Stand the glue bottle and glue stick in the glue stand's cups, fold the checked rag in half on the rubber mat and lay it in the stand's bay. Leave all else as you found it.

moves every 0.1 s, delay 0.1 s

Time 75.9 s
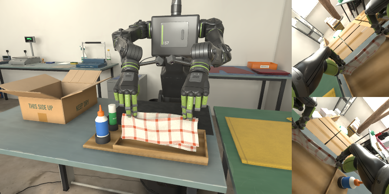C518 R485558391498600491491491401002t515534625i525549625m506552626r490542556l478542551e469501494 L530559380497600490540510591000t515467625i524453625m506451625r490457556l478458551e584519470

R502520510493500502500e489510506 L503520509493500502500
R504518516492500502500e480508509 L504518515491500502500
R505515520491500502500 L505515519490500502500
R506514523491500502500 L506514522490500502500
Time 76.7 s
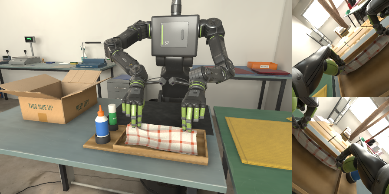C518 R488573402492594468492467406002t515534625i525549625m506552626r490542556l478542551e455512503 L533574391492594467539534586000t515467625i524453625m506451625r490457556l478458551e599542484

R504514517496500501500 L504515516496500501500
R504513514496500501500e498511507 L504513514497500501500
R502510510 L503510511498500501500
R501504506 L502504505499500500500
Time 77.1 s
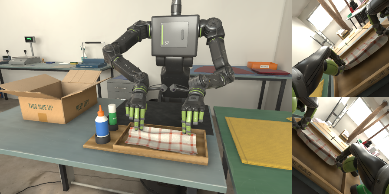C518 R490580409490592462493461408002t515534625i525549625m506552626r490542556l478542551e452519508 L535581398490591461538540584000t515467625i524453625m506451625r490457556l478458551e602549492

hold
hold
hold
hold
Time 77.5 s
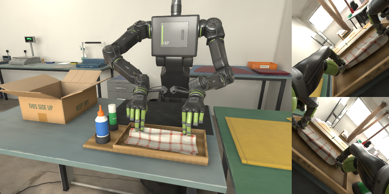C518 R490581410490592461493461408002t515534625i525549625m506552626r490542556l478542551e452520508 L535582399490591460538541583000t515467625i524453625m506451625r490457556l478458551e603550493

R500498501499500500500t502514496i497495498m499494497r500500501l500500501 L500499502t501485496i498503499m500503498l500500501
R500498502t501502498i499507501m500505499r500500503l500500503 L500499503t501497498i501492502m501492500r500500503
R501497503500500500500t500489500i501521502m500518500r500498508l501498506 L501498504501500500500t500510499i501479501m501479500r501504506l501502505
R501496504501500500500t500484500i500519500m500521499l501498507 L501497505502500499500t500515499i501479500m500477500r500503509l501503507
R501496504503500500500t500484501i499518499m500517500r500499503 L501497505504500499500t500515500i499480498m500482500r500502506l501502506
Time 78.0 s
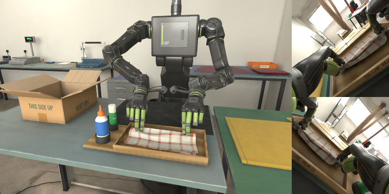C518 R490581411490591461493460409009t515534624i525557627m506559625r490542560l478541554e452520508 L535582400490591461538540584007t515466624i524446627m507443625r490458559l478459552e603550494

R501496505506500499500t500492500i498509498m500507500r500500502l500499503 L501497505506500499500m500492500r500500504l500501504
R502496505507500498500i499504499r500500502 L501496505506500498500m500498500
R501497505507500498500 L501496505506500498500
R501497505506500499500r500500502 L501496505507500498500
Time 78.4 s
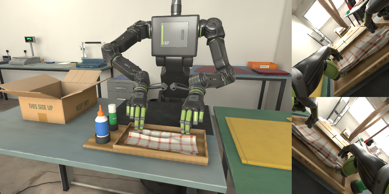C518 R491580413492594468492467406041t515519625i523574625m506575626r490540564l479539559e451517508 L535581402492594468539533586040t515481624i524426625m507426625r490460566l478461559e604549492

R501496506506500499500 L502497505507500499500
R501496505507500498500 L502497505506500499500
R501496505507500498500 L502496505506500498500
R502496505507500498500 L501496505507500498500
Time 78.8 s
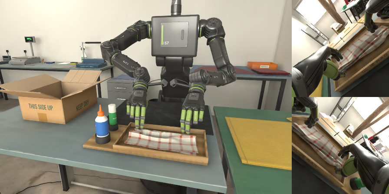C518 R491579415494597478491478403041t515519625i523574625m506575626r490540566l479539559e450513506 L536580404494597478539523589040t515481624i523426625m507426625r490460566l478461559e604546489

R501495505507500499500t500501500 L501495505508500498500
R498488504509500498500 L503488503509500498500
R496481504511500497500e498479494 L505481501510500497500
R495478503510500497500e498480495 L505480501510500497500
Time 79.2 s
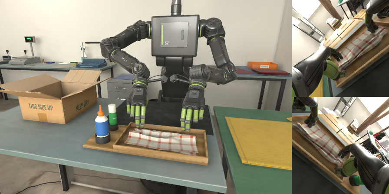C518 R491576417498599490491490401040t515519625i523574625m506575626r490540566l479539559e449507505 L537577406497599490540510591040t515481624i523426625m507426625r490460566l478461559e602542485

R496482502508499498500e500485496 L504482501508500498500
R497490501 L502489501
R499496501501500500500
R500499502 L500499501501501500500
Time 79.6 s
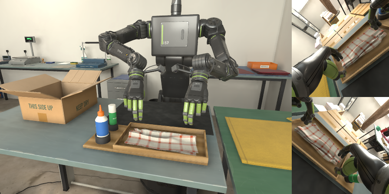C518 R490570418500600499492500400040t515519625i523574625m506575626r490540566l479539559e449503504 L539571406500600499540501592040t515481624i523426625m507426625r490460566l478461559e601539482

hold
L500498501500500500500
R500499499t500494500i500506500m500505500 L500499500t500506500i500493500m500493500
R500503491t500490500i500510500m500510500 L497503493t500510500i500490500m500490500
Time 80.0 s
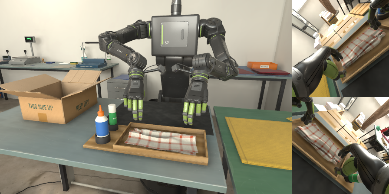C518 R490570418500600500491500400040t515519625i523574625m506575626r490540566l479539559e449503504 L539571406500600500540500592040t515481624i523426625m507426625r490460566l478461559e601539482

R500508483501500500500 L493508485501499500500
R499512477502500500500 L491511480
R498514475 L491513479
R499514480500501500500 L493513483500500499500
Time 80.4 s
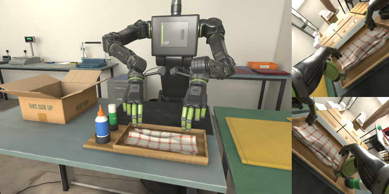C518 R490573411500600502491502400059t515510625i523584625m506584626r490540566l479539559e456505500 L536575400500600502539499592059t515490624i524416625m507416625r490460566l478461559e596536479

R498512487 L496512488
R499506494 L498506494
hold
hold
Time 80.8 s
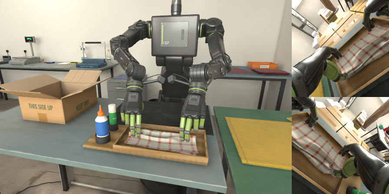C518 R489579404500600502491502400060t515510625i523584625m506584626r490540566l479539559e465509497 L534580394501600502540498592060t515491624i524416625m507416625r490460566l478461559e590532477

hold
hold
hold
R500502502 L501502502
R500508504500499500500 L501508503500500501500
